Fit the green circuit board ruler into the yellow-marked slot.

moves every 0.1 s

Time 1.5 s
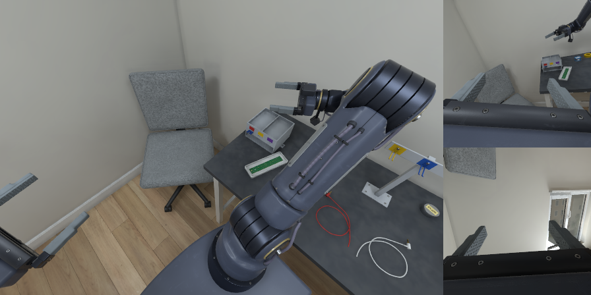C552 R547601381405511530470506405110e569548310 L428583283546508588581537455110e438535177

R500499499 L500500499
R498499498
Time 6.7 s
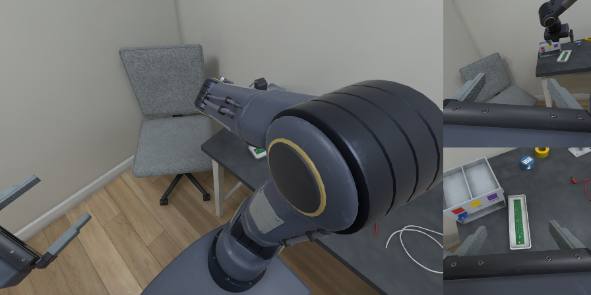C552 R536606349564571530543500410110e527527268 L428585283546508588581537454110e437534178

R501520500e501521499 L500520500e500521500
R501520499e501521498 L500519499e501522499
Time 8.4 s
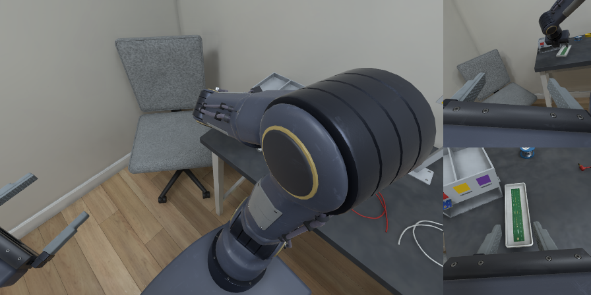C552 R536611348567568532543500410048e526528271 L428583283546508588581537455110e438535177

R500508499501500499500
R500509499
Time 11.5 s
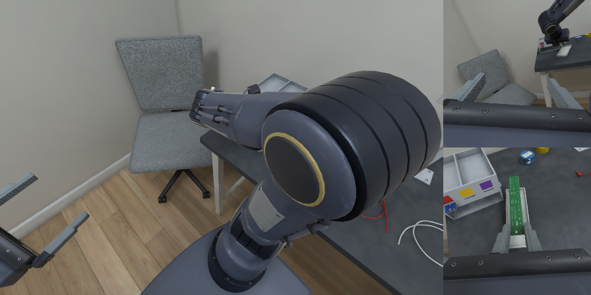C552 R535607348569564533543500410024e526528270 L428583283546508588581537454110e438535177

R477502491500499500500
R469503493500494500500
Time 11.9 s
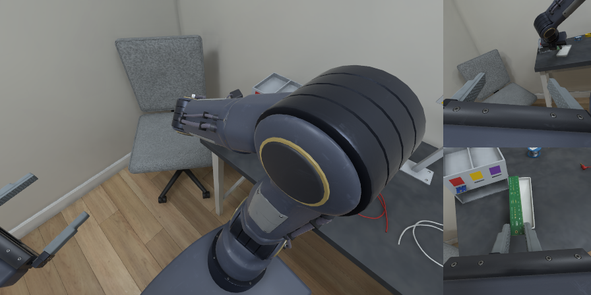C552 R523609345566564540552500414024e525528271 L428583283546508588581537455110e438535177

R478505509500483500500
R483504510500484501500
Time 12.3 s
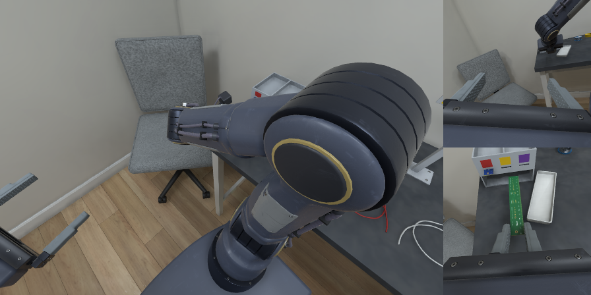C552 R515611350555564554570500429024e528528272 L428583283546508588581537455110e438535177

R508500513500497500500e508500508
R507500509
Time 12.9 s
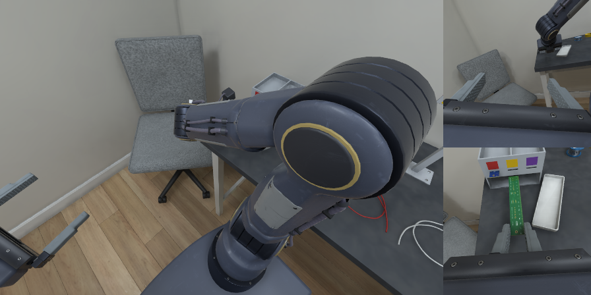C552 R517611353553564555572500431024e530528274 L428583283546508588581537454110e438535177

R506496505
R507496506
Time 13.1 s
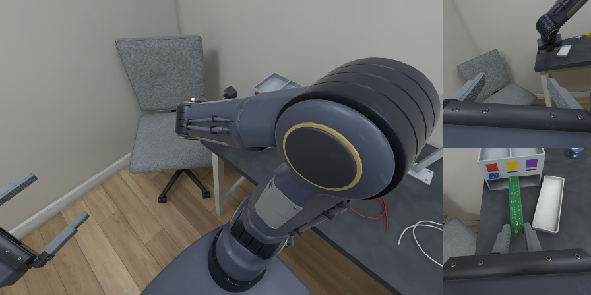C552 R519610354553564555572500431024e530528274 L428583283546508588581537454110e438535177

R506497505
R505498504
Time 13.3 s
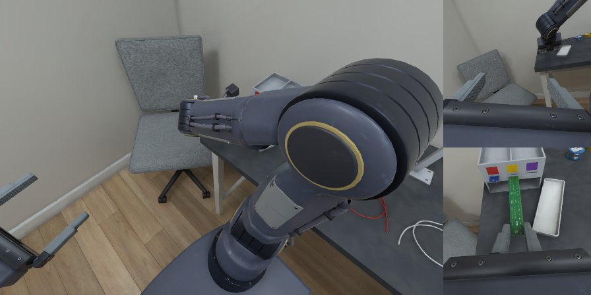C552 R520609356553564555572500431024e531528274 L428583283546508588581537454110e438535177

R504499504
R503500503
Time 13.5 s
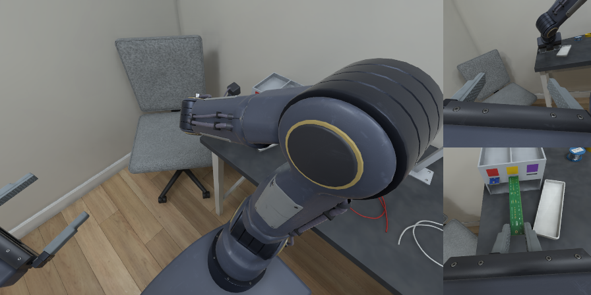C552 R521609357553564555572500431024e531528274 L428583283546508588581537455110e438535177

R504500503
R504499503
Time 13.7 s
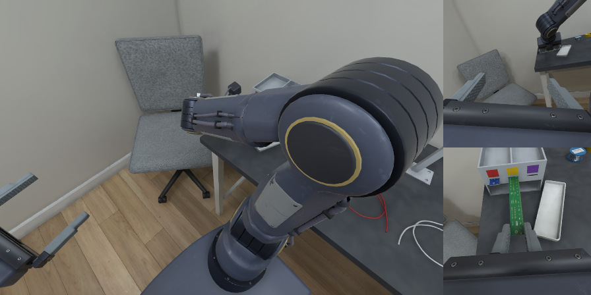C552 R521609357553564555572500431024e531528274 L428583283546508588581537454110e438535177

R503499503
hold
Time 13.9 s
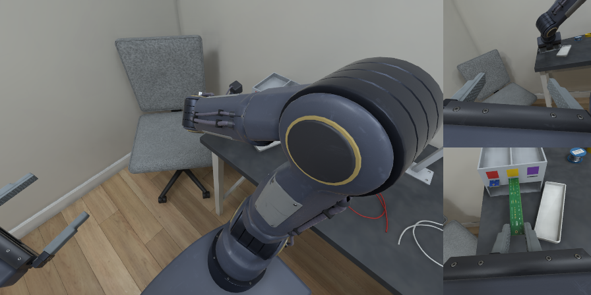C552 R522609358553564555572500431024e531528275 L428583283546508588581537455110e438535177

R501500500
hold
hold
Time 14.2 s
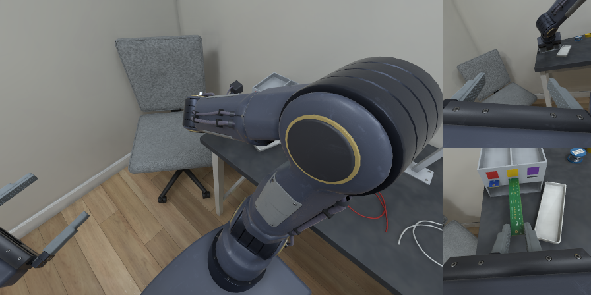C552 R522609358553564555572500431024e531528275 L428583283546508588581537455110e438535177

R506499505
R511499511
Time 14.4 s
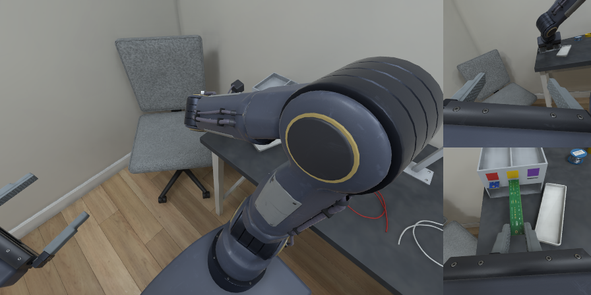C552 R524609360553564555572500431024e531528275 L428583283546508588581537455110e438535177

R514500514
R515500516
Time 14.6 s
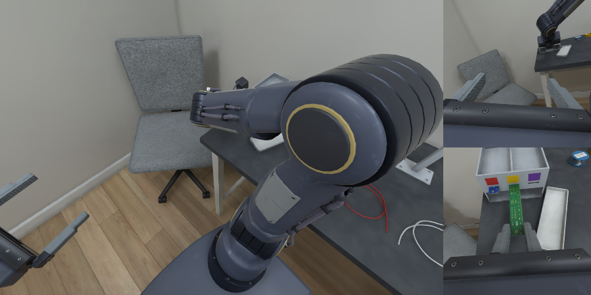C552 R526609363553565555572500431024e532528276 L428583283546508588581537455110e438535177

R519499519
R522499521
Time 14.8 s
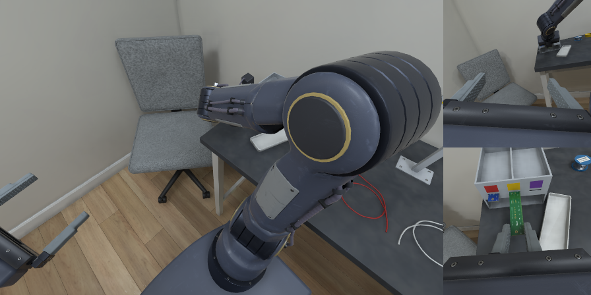C552 R531609367553565555572500431024e533528279 L428583283546508588581537455110e438535177

R522499523
R522500523
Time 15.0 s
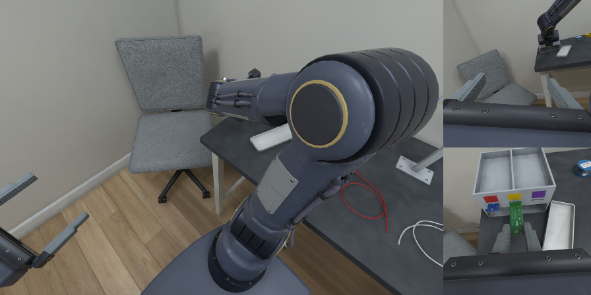C552 R536609373553565555572500431024e534528282 L428583283546508588581537455110e438535177

R522500521
R519499519
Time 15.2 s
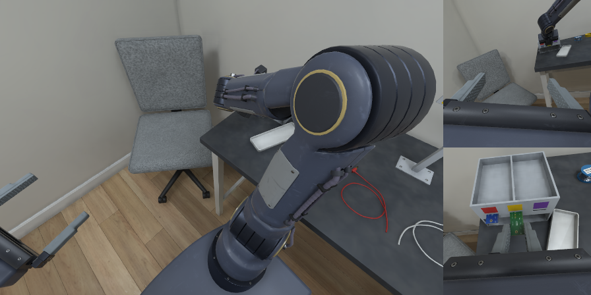C552 R540609377553565555572500431024e536529285 L428583283546508588581537454110e438535177

R515499514
R509499509
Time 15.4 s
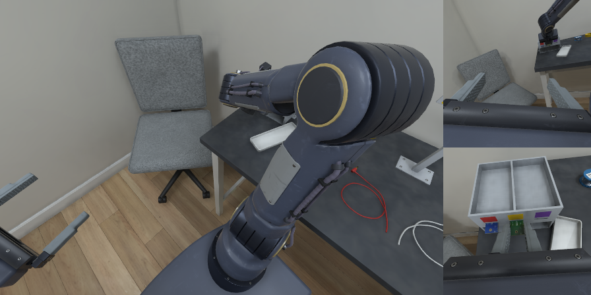C552 R543609380553565555572500431024e538529287 L428583283546508588581537454110e438535177

R506499506
R505499504
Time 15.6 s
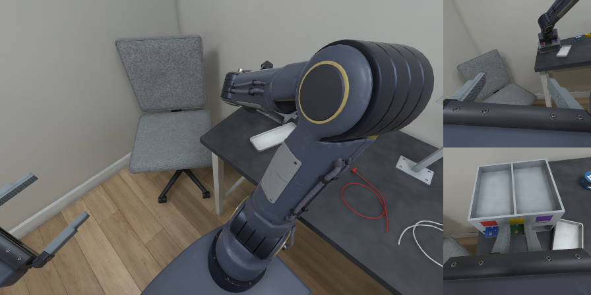C552 R544609381553565555572500431024e539529288 L428583283546508588581537454110e438535177

R503499502
hold
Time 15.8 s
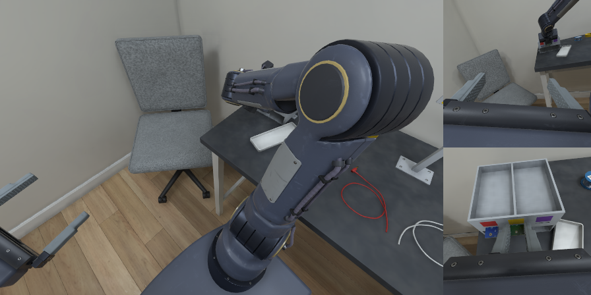C552 R544609381553565555572500431024e539529288 L428583283546508588581537455110e438535177

hold
R503499501501500499513
hold
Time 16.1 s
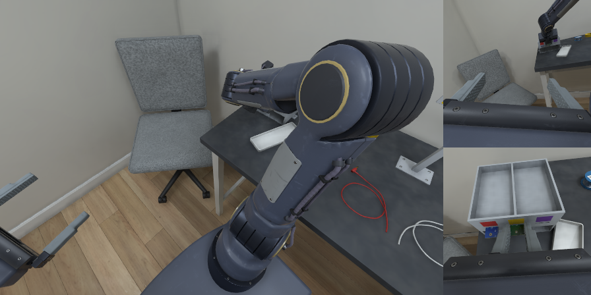C552 R544609381553565555572500431024e539529288 L428583283546508588581537455110e438535177

hold
hold
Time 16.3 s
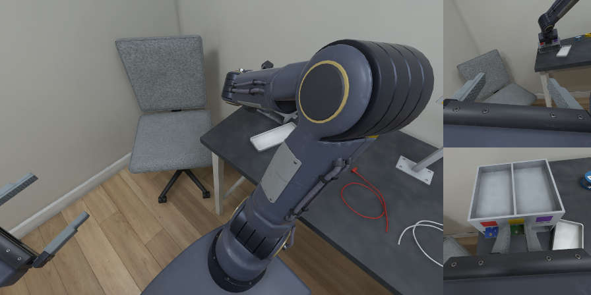C552 R544609382553564555572500431029e539529288 L428583283546508588581537454110e438535177

hold
hold
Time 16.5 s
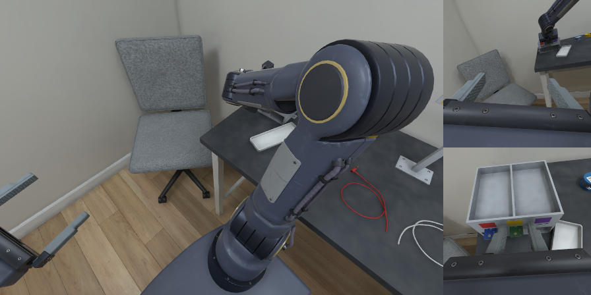C552 R544609381553564555572500431036e539529288 L428583283546508588581537454110e438535177

R499500500
R494497495
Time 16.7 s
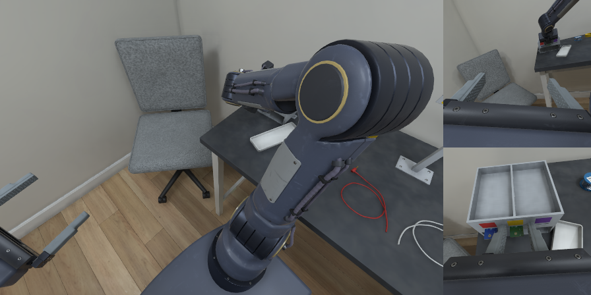C552 R544609381553564555572500431037e538529288 L428583283546508588581537454110e438535177

R489494489
R486488484
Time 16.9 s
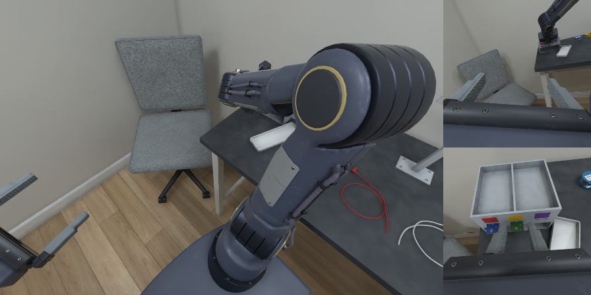C552 R541607378553564555572500431037e537529286 L428583283546508588581537455110e438535177

R485483483500500501533e482497474
R484477482
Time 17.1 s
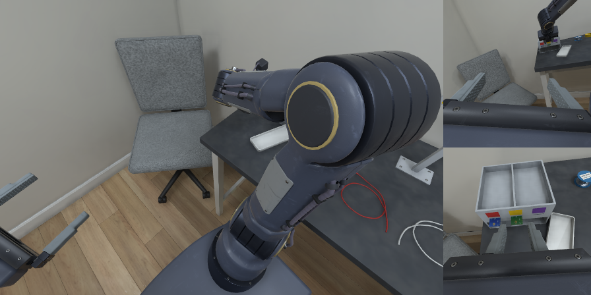C552 R538603375553564555572500431037e533528280 L428583283546508588581537455110e438535177

R483473482500500500500
R486476485
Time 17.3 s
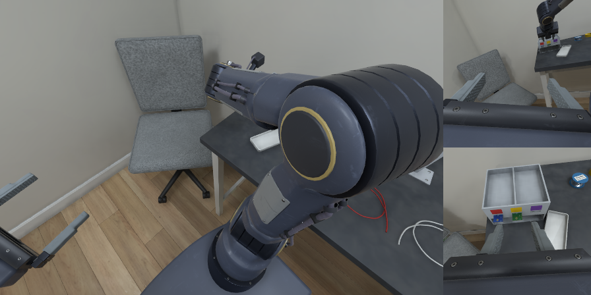C552 R534597371553564556572500431056e530528273 L428583283546508588581537454110e438535177

R491483489
R496491495
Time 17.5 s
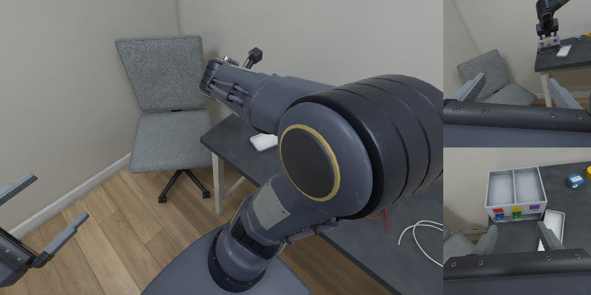C552 R532594369553564556572500431070e530528270 L428583283546508588581537454110e438535177

hold
R500500500
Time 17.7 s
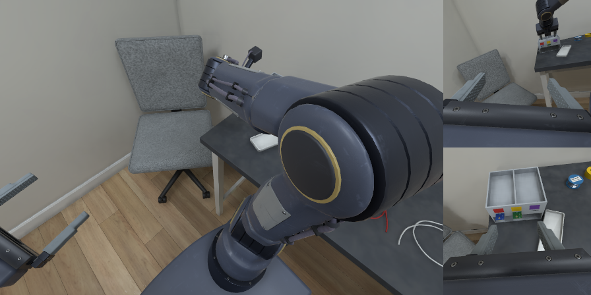C552 R532594369553564555572500431070e530528269 L428583283546508588581537454110e438535177

hold
hold
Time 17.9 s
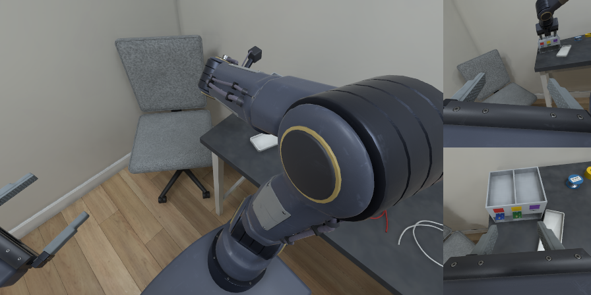C552 R532594369553564555572500431070e530528269 L428583283546508588581537454110e438535177

hold
hold
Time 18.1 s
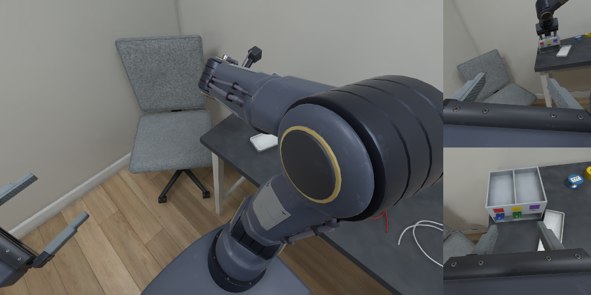C552 R532594369553564555572500431070e530528269 L428583283546508588581537455110e438535177

hold
hold
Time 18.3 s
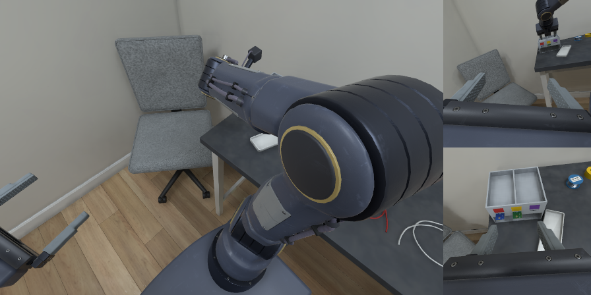C552 R532594369553564555572500431070e530528270 L428583283546508588581537455110e438535177

done
